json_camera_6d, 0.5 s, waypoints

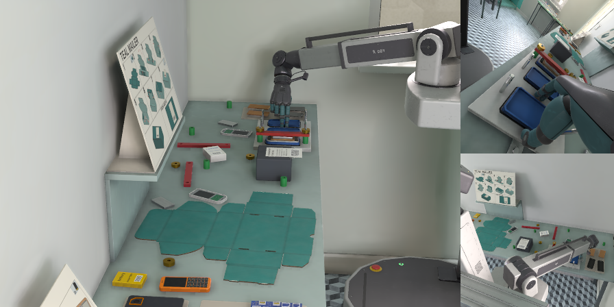R 204 -123 2803, -1 93 37, -10 37 -92, 69, tips 15 5 122, 24 89 123, 7 90 123, -9 31 78, -18 32 70. Base. Camera 941, 0 -93 -37
{"arm": {"position": [0.204, -0.123, 2.803], "rotation": [0.995, 0.045, -0.094, -0.104, 0.371, -0.923], "gripper": 0.069, "thumb": [0.015, 0.005, 0.122], "index": [0.024, 0.089, 0.123], "middle": [0.007, 0.090, 0.123], "ring": [-0.009, 0.031, 0.078], "little": [-0.018, 0.032, 0.070]}, "base": [0.000, 0.000, 0.000]}

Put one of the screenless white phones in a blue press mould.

{"arm": {"position": [0.204, -0.154, 2.790], "rotation": [0.995, 0.045, -0.094, -0.104, 0.371, -0.923], "gripper": 0.069, "thumb": [0.015, 0.005, 0.122], "index": [0.024, 0.090, 0.123], "middle": [0.007, 0.090, 0.123], "ring": [-0.009, 0.031, 0.078], "little": [-0.018, 0.032, 0.070]}, "base": [0.000, 0.000, 0.000]}
